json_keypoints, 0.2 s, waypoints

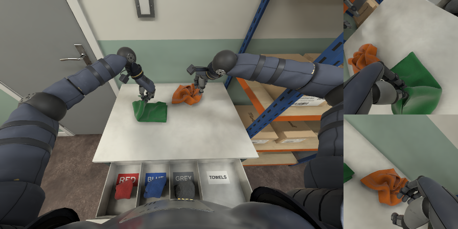R 573 -183 972, 0 0 -100, 100 8 0, 33, tips 15 23 124, 21 71 125, 4 71 125, -13 71 122, -28 73 109. L 582 100 917, 4 32 -94, 13 94 33, 0, tips 15 -41 126, 22 -54 127, 4 -53 125, -12 -47 122, -28 -49 109. Base. Head -5 52. Camera 125 -7 1355, 61 -5 -79, -9 -100 0
{"right": {"points": [572.2, -183.3, 1092.0, 546.5, -185.5, 971.9, 598.9, -181.4, 972.1], "thumb": [15.0, 23.0, 124.3], "index": [21.0, 70.6, 125.1], "middle": [4.1, 70.6, 124.8], "ring": [-12.5, 71.2, 121.9], "little": [-27.7, 72.6, 109.3]}, "left": {"points": [577.0, 60.6, 1030.1, 583.4, 108.9, 919.9, 580.9, 90.2, 913.4], "thumb": [14.7, -40.5, 125.7], "index": [21.6, -53.7, 126.5], "middle": [3.6, -53.2, 125.4], "ring": [-12.3, -46.7, 121.9], "little": [-27.5, -48.8, 109.4]}, "base": [0.0, 0.0, 0.000], "head": [-0.088, 0.907]}

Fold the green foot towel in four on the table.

{"right": {"points": [572.1, -183.1, 1092.1, 546.3, -185.3, 972.0, 598.8, -181.3, 972.2], "thumb": [14.8, 23.2, 124.3], "index": [20.9, 70.9, 125.0], "middle": [4.0, 70.5, 124.9], "ring": [-12.5, 71.4, 121.9], "little": [-28.1, 72.9, 109.2]}, "left": {"points": [579.9, 79.8, 1035.0, 585.9, 124.3, 923.3, 583.4, 105.4, 917.4], "thumb": [20.1, -81.7, 104.1], "index": [18.8, -30.7, 115.2], "middle": [4.8, -41.7, 119.7], "little": [-27.5, -49.3, 109.3]}, "head": [-0.086, 0.907]}
